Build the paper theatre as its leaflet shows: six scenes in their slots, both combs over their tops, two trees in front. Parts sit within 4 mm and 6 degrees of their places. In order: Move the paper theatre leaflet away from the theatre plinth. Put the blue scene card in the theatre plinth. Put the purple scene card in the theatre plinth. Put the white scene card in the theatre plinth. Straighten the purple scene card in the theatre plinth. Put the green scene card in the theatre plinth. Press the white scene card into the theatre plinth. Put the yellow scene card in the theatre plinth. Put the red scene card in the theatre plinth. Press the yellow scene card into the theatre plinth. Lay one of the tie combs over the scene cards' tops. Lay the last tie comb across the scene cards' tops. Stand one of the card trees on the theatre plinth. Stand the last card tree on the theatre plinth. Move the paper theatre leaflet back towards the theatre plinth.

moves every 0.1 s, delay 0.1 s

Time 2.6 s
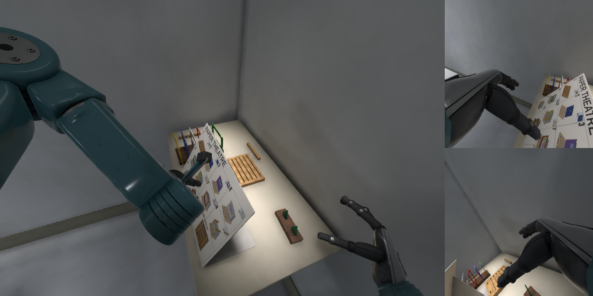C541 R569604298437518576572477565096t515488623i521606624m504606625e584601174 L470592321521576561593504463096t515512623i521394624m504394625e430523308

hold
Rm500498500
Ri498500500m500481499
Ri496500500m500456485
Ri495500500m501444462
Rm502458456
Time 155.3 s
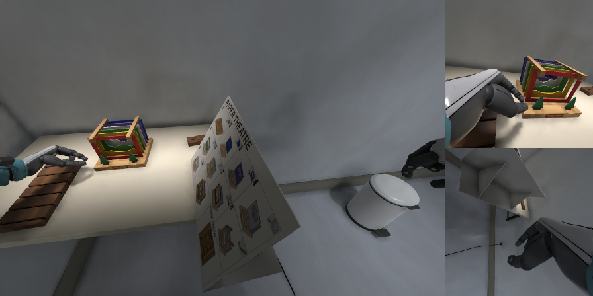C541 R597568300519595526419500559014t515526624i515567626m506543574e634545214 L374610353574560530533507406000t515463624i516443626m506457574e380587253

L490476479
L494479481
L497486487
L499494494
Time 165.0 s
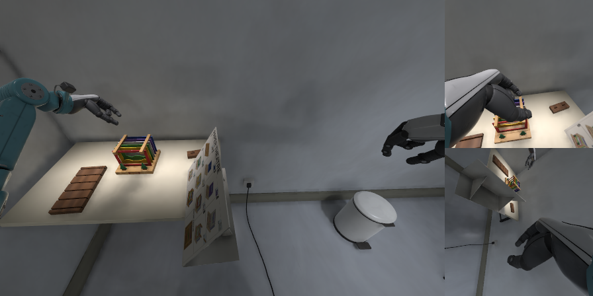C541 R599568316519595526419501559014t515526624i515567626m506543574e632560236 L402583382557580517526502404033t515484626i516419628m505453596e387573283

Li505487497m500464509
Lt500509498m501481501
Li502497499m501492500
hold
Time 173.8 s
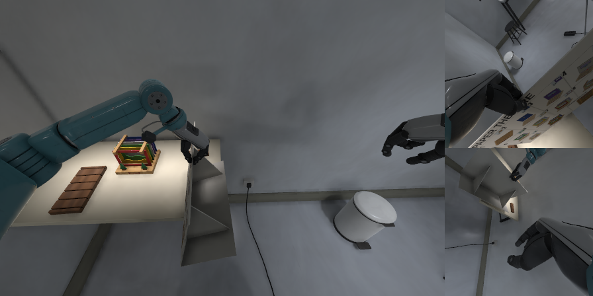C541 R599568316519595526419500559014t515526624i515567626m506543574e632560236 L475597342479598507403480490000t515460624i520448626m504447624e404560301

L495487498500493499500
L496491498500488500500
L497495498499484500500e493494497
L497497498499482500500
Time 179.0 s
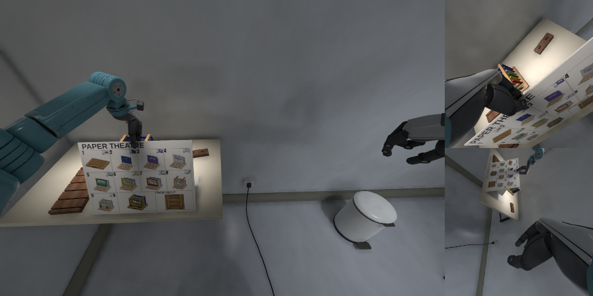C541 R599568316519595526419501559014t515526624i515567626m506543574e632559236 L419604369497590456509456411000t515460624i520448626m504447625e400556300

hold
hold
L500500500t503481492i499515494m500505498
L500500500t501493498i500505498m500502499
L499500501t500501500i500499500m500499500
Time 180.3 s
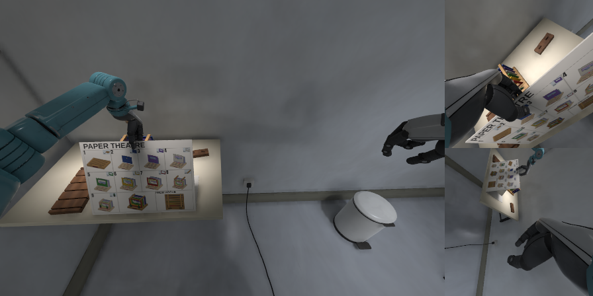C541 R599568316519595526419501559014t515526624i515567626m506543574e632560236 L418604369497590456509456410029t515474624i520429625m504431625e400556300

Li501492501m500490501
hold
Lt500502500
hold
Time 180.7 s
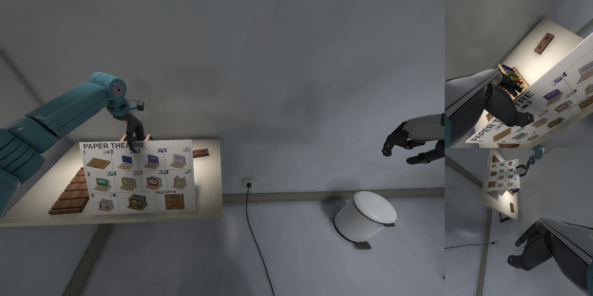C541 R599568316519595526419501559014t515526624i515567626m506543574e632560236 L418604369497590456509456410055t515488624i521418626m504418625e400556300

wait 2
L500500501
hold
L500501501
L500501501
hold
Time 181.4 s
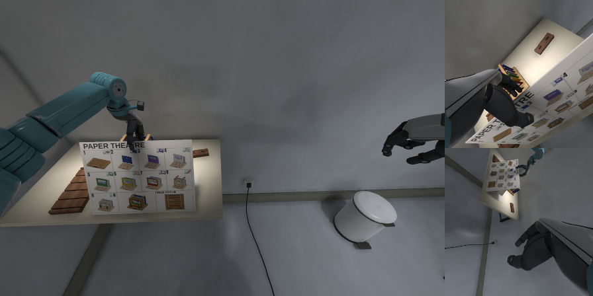C541 R599568316519595526419501559014t515526624i515567626m506543574e632560236 L418604370497590456509456410055t515488624i521418626m504418625e401556300

L500498502
L500489506
L501479510
L500471509
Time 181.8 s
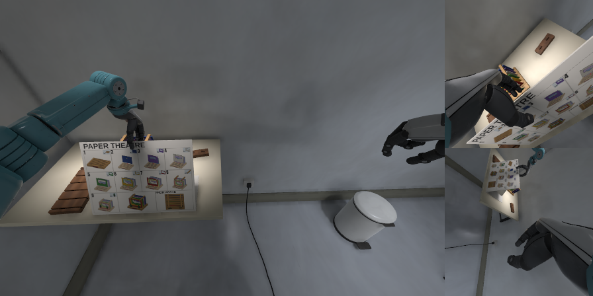C541 R599568316519595526419501559014t515526624i515567626m506543574e632560236 L418603371497590456509456410055t515488624i521418626m504418625e402555301

L497465505
L491461494e493479498
L487460483
L487466481
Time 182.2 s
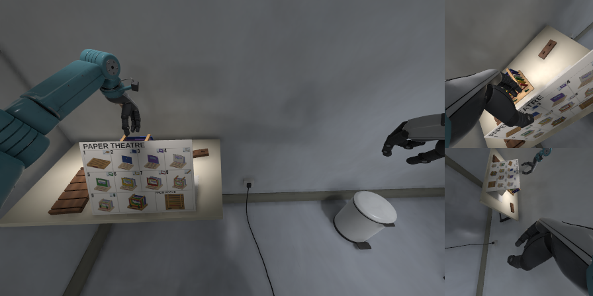C541 R599568316519595526419501559014t515526624i515567626m506543574e632560236 L417589372497590456509456410055t515488624i521418626m504418625e404548303

L490475486
L495487493
L499496498
hold
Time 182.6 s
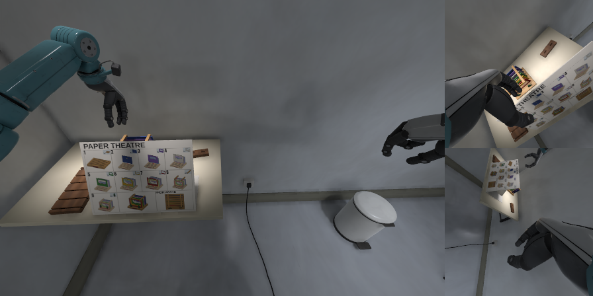C541 R599568316519595526419501559014t515526624i515567626m506543574e632560236 L413578367497590456509457410055t515488624i521418626m504418625e398544299

hold
hold
hold
hold
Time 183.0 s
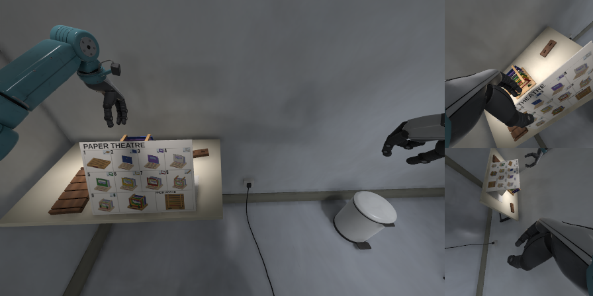C541 R599568316519595526419501559014t515526624i515567626m506543574e632560236 L413578366497590456509456410055t515488624i521418626m504418625e398544299

hold
hold
hold
hold
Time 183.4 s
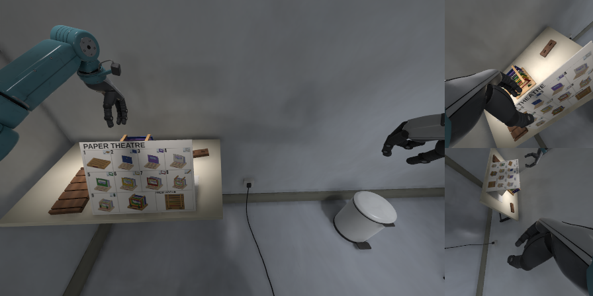C541 R599568316519595526419501559014t515526624i515567626m506543574e632560236 L413578366497590456509456410055t515488624i521418626m504418625e398544299

done
